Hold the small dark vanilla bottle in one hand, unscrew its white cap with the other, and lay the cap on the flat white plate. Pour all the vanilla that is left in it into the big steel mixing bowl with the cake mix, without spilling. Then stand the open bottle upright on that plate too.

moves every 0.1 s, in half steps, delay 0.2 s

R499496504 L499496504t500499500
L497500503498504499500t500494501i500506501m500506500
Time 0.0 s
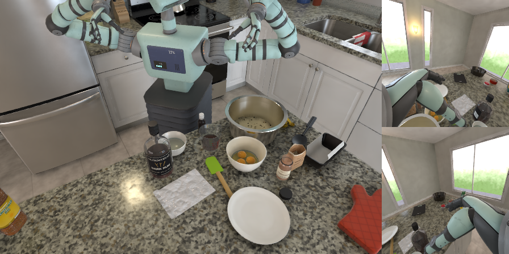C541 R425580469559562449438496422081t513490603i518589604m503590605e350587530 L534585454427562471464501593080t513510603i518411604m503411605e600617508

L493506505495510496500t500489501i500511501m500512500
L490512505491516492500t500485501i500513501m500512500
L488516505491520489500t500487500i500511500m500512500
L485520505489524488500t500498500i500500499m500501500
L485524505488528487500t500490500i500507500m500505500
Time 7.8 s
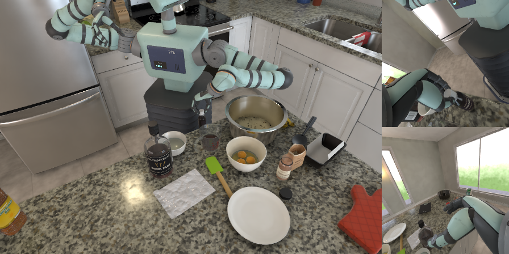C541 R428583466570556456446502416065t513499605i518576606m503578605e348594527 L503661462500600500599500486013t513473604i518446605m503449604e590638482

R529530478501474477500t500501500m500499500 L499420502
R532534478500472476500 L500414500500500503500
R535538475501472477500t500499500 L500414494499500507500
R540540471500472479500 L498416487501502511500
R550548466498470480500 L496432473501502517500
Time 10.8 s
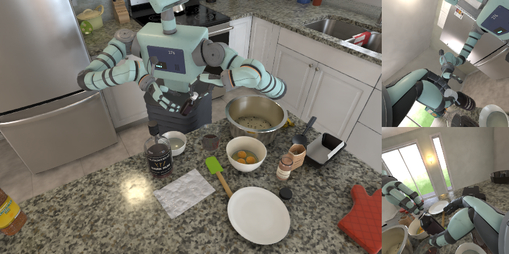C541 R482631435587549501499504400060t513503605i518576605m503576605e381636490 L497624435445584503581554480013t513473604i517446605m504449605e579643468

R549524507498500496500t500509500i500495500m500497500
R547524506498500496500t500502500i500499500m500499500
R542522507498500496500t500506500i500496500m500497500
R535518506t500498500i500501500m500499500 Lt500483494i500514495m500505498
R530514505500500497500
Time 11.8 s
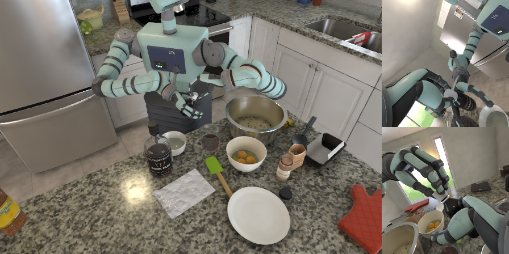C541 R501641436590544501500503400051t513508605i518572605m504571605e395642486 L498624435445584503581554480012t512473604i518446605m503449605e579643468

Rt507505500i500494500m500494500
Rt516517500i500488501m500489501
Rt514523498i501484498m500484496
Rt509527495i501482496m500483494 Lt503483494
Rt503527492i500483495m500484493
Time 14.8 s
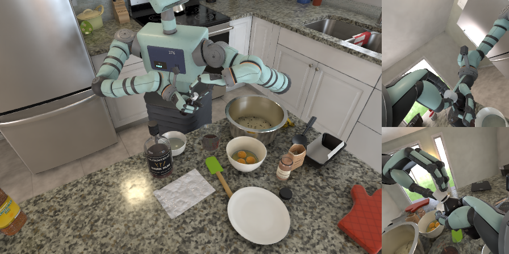C541 R501641436590544502500503400000t531544597i517532590m504525563e395642486 L497624435445583504583554516012t507474604i514448604m504450605e586640476

L500496503510484501500
L500496503511484499500t512470487i503518492m500508496
L499494502510484498500
L499494502510484498500
L499496502510484501500
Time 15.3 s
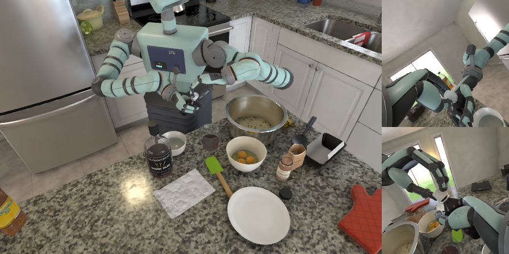C541 R501641436590544502501503400000t531544597i517532590m504525563e395642486 L497624435445583504580551533011t507473603i519449604m503450604e588636479

L500496503510484501500t513472486
L499496504508486499500
L497494503506490500500t514472486
L497494503503496500500
Lt516472487
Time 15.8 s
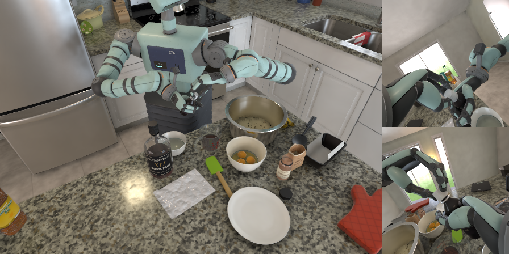C541 R501641436590544501500503400000t531544597i517532590m504525563e395642486 L497624435445583503575548546009t506472603i521449604m503451604e590632482

hold
Lt517471485i496519491
L500496503504492498500t517470485
L500496503508486499500
L499494502510484501500t518469484i497520490
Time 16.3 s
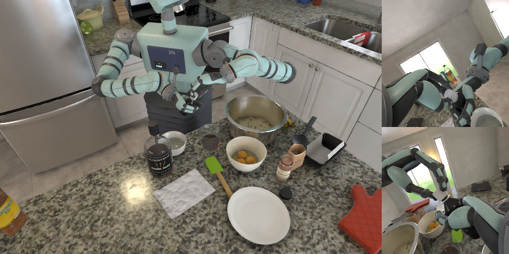C541 R501641436590544502500503400000t531544597i517532590m504525563e395642486 L497624435445584503574547549010t507472603i519449604m503451604e591631482

L499494502510486501500
L499496502506490500500
Lt519469483i496521490
hold
hold
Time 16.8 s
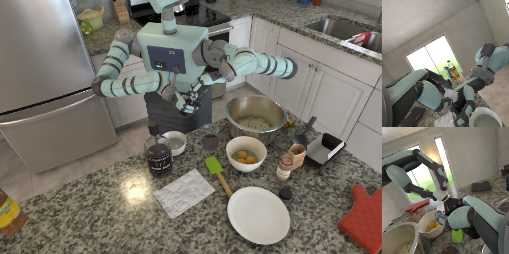C541 R500641436590544502501503400000t531544597i517532590m504525563e395642487 L497624435445583503569543558009t507472603i521449604m503451604e592628484

L499494504506492500500t519468482i498522489
L499494504510486498500m501505498
L498494506510484498500t504470484m500500501
L496494505510486501500t496473487m500497502
Lt493473487i503526488m500500501
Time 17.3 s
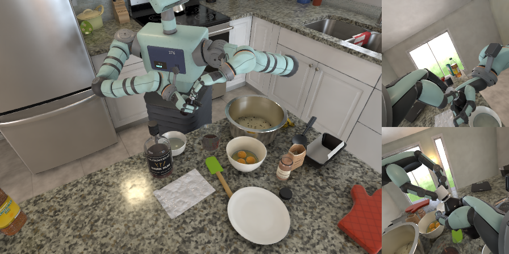C541 R500641437590544501500502400000t531544597i517532590m504525563e395642487 L497624435445584503564539566004t528468602i514447605m504457601e593625485

Lt492473487
L499494504500498500500t492472486i503527487
Lt491470485i501527487
hold
L498494506503498500500t490472487i501524490m500499501
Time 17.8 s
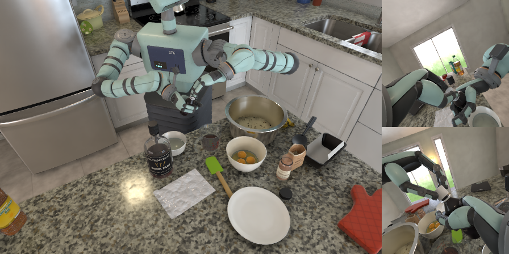C541 R500641436590544501500502400000t531544597i517532590m504525563e395642487 L497624435445583503561538570006t525470603i516447605m504457602e593624486

L498496506511486499500t490476490i500521491m500498501
L498496506523468498500t490479492i500519493
L498494506534448497500t491481492i502518493m501499500
L498494506542434497500t493482493i503517494m501500500
L496496505548426496500t496485495i501514495
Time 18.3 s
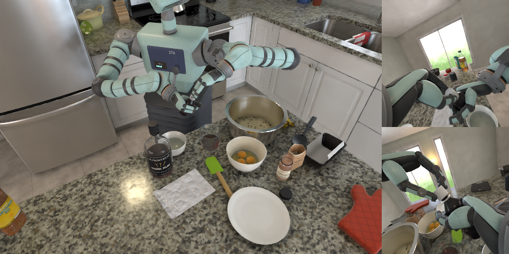C541 R500641436590544501500502400000t531544597i517532590m504525563e395642487 L498623435445583504543524587012t515473605i517446606m503451605e593616488

L497496503549424498500t501486496i499512496
L497496503549424498500t505486496
L499496502549424495500t508486496
L500496503549424495500
L499496504548424496500
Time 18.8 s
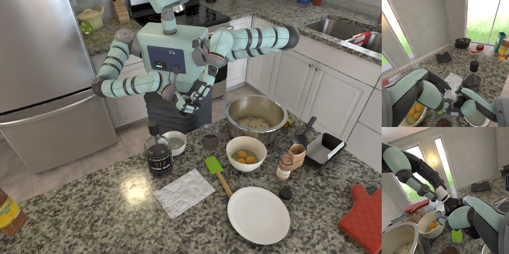C541 R501641436590544501500502400000t531544597i517532590m504525563e395642487 L497623435445583504475479594013t508474604i518449605m504449606e584592485

L499496504548426496500
L500496503545430496500
L499496504528456498500
L499496504511484499500t506484495
hold
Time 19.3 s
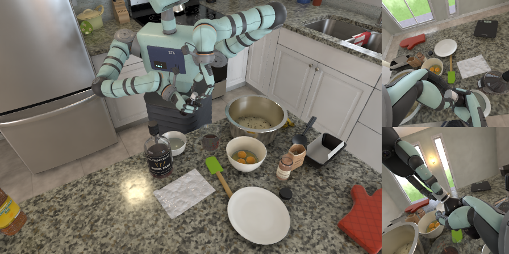C541 R500641436590544501500503400000t531544597i517532590m504525563e395642487 L497623435445583503428451549013t510475605i518448605m504450605e568574484

hold
Lt504488497i499508497m500502499
Lt501496499i500503499m500501500
Lt500501500i500499500m500499500
Lt500501500i500499500m500499500
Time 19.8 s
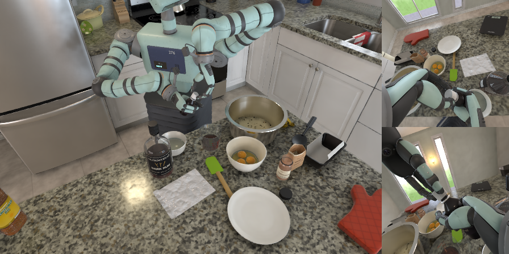C541 R501641436590544501500503400000t531544597i517532590m504525563e395642487 L498623435445583503427450547014t511475605i518447605m504450605e568573484

Lt500502500i500498500m500498500
Lt500502500i500498500m500497500
Lt501505500i500495500m500493500
Lt501506500i500493500m500489500
Lt502504500i499495500m500492500
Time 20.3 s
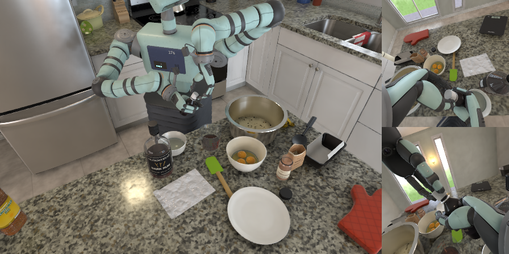C541 R501641436590544501500502400000t531544597i517532590m504525563e395642487 L498623435445583503427450547021t510479605i518444605m504445605e568573484

Lm500497500
hold
hold
hold
hold
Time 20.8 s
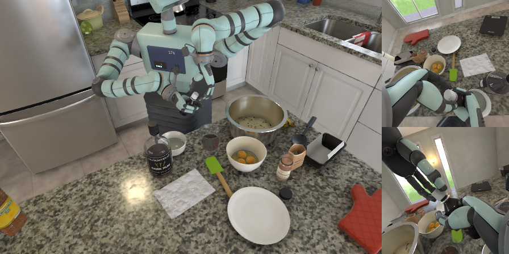C541 R501641436590544501500502400000t531544597i517532590m504525563e395642487 L497623435445583503427450547031t512483605i517439605m504438605e568573484

L497496503496506499500
L497496503476538500500
L499498504453572502500
L502498504444586504500
L502496504441590505500
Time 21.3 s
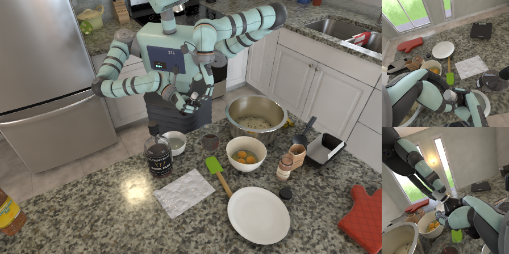C541 R500641436590544501500502400000t531544597i517532590m504525563e395642486 L497623435446584504445461574031t512483605i517439605m504439605e575580485

L499496504441590505500
L496498505442588503500
L496500505442588503500e541602517
L499498504441590505500
L500498503441590505500
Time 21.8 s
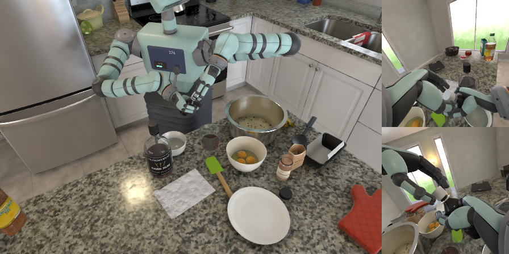C541 R501641436590544501500502400000t531544597i517532590m504525563e395642487 L497623436445584504525512596031t512483605i517439605m504439605e592609487

L500498503439588503500
L500498503439588503500
L499498502441590502500
L497498503441590502500
L496498505445584503500
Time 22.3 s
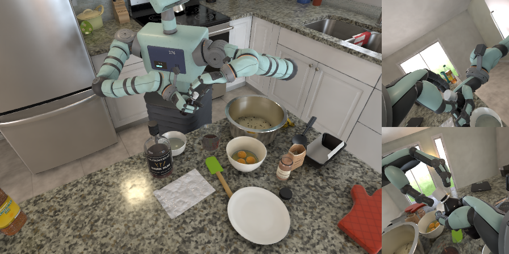C541 R501641436590544501500502400000t531544597i517532590m504525563e395642486 L498624435445584503581552528031t512483605i517439605m504439605e589634480

L497496503465554501500
L499496504
L502496507497502500500
hold
Lt500495500i500503500m500503500
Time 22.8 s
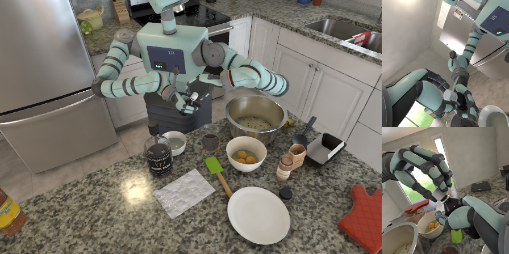C541 R500641436590544501500502400000t531544597i517532590m504525563e395642487 L497624436445583504581554479031t512483605i517439605m504439605e581640470

L499500502t500493500i500505500m500505500
L500502503t500493500i500505500m500505500
Lt500494500i500505500m500505500
Lt500494500i500505500m500505500
Lt500494500i500505500m500505500
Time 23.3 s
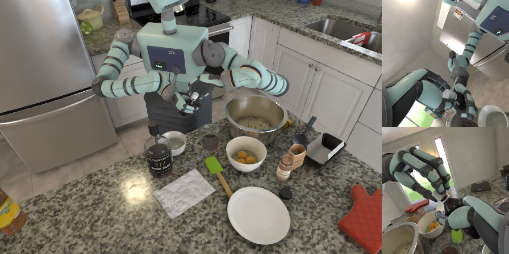C541 R501641436590544501500502400000t531544597i517532590m504525563e395642487 L498624436445583503581554479018t512475605i517444605m504444605e582640470

Lt500496498i500502499m500501499
Lt501490496i500505498m500502498
Lt501485494i500508497m500504498
Lt501485495i500509497m500505498
L496498505t501488496i499508497
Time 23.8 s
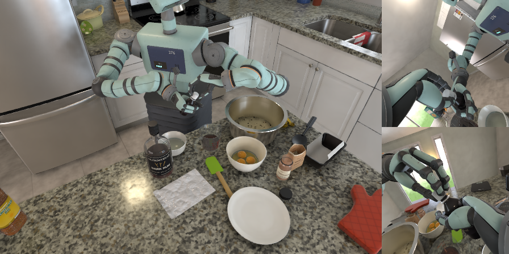C541 R501641436590544501500502400000t531544597i517532590m504525563e395642486 L498624436445583503581554479014t513473604i518446605m503445605e582640470

Lt500491497i499506498
Lm500504499
hold
hold
hold
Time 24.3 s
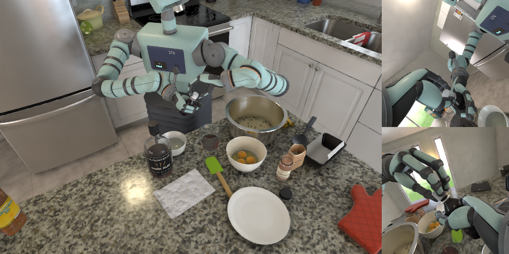C541 R501641436590544501500502400000t531544597i517532590m504525563e395642487 L497625436445583503581554479014t513473604i517447605m503445605e582640470

hold
hold
L499496502525462498500
L499496502551424496500
L500494503556412496500t501489497e555436574
L500494503556410496500t501488496i500507498m501505498
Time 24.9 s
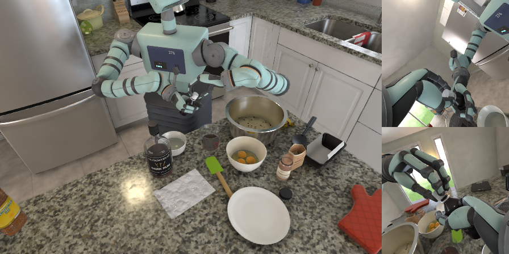C541 R500641436590544501500503400000t531544597i517532590m504525563e395642486 L497625435445584504584554504014t513473604i518447605m503445605e587636477

L497496503558410497500t501486496i500508498e527400555
L496498502558412497500
L496496499558412497500
L497496497558410497500m500505498
L500496500558408497500
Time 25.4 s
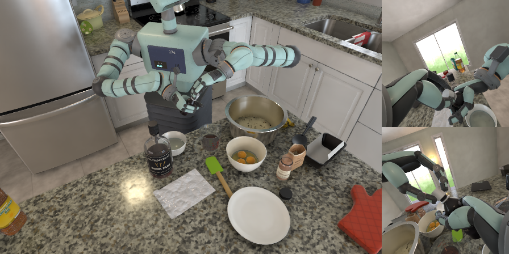C541 R501641437590544501500503400000t531544597i517532590m504524562e395642487 L497624436446584504545524586014t513473604i518447605m504446605e593611489

L500496503558408497500
L500496503558408497500
L499496502558408497500
L499498502558410497500
L500496503554416496500
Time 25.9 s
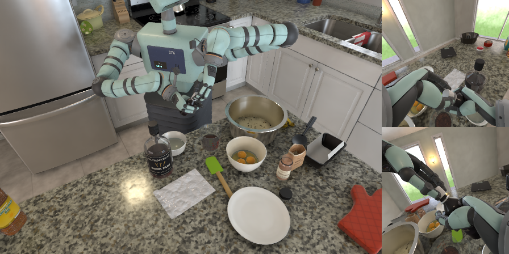C541 R501641437590544501500503400000t531544597i517532590m504524562e395642486 L497624435445583504462471588013t513473604i518448605m503446605e579585484

L500496503534448497500
L502494504
L507490504
L510484503
L512476502
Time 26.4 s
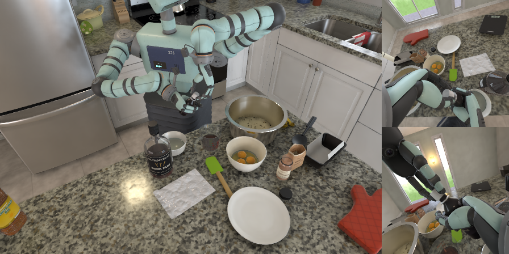C541 R501641436590544501500502400000t531544597i517532590m504524562e395642486 L498623435445583504427450547013t513473604i518448605m503446605e569575483

L513472503
L507480504
hold
hold
hold
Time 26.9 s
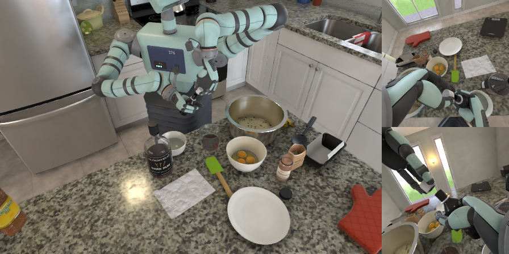C541 R501641436590544501500502400000t531544597i517532590m504524562e395642487 L501619435445583504428450547013t513473604i518447605m503446605e571576484

L510480503
L521466500497500500500
L525472492489502504500
L527486484481506507500
L528498477474510509500
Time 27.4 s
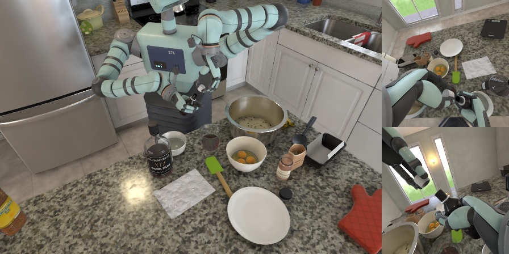C541 R501641436590544501500502400000t531544597i517532590m504524562e395642487 L504615434444583502428450549013t513473604i518447605m503446605e574578485

L527506471468512510500
L527510468467512511500
L527512465467512511500
L527514462467514508500
L528516461467514508500e533574510
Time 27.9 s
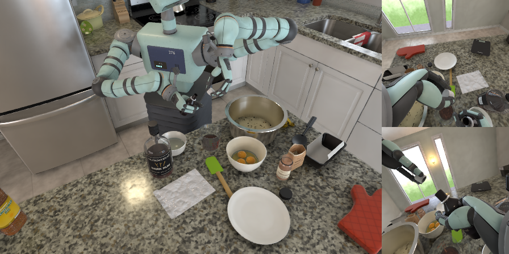C541 R501641436590544501500502400000t531544597i517532590m504524562e395642487 L512616425436576487439459568013t513473604i518447605m503446605e586596486

L530520455468516507500
L534522450468516504500
L538526443469518502500
L540528437470520498500
L543532429472522492500t502486495i499508497
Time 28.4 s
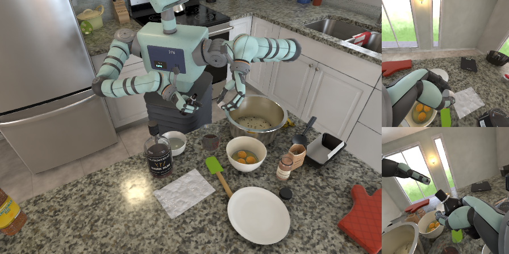C541 R501641437590544501500502400000t531544597i517532590m504524562e395642487 L520622411428566476453480586013t513473604i518447605m503446605e594617488

L545534423476522488500
L548534420484520481500
L546532421490518475500
Re501500498 L542528426495516469500e473494451
L540526432502514467500e465502439
